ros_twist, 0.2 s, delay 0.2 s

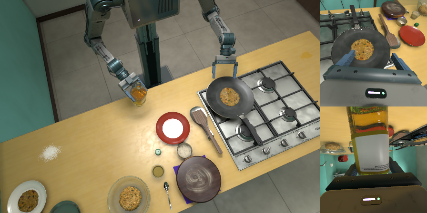R 439 -225 180, 84 33 -42, -36 93 1, 81. L 505 277 159, 72 -31 -62, -37 -93 4, 110. Camera 974 -273 1167, -39 12 -91, 37 93 -4

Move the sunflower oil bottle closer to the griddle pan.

right_twist: {linear: {x: -0.005, y: 0.142, z: -0.011}, angular: {x: 0.07, y: -0.05, z: 0.65}}
right_gripper: {position: 0.071}
left_twist: {linear: {x: -0.042, y: -0.095, z: -0.010}, angular: {x: -0.22, y: -0.19, z: -0.58}}
left_gripper: {position: 0.110}
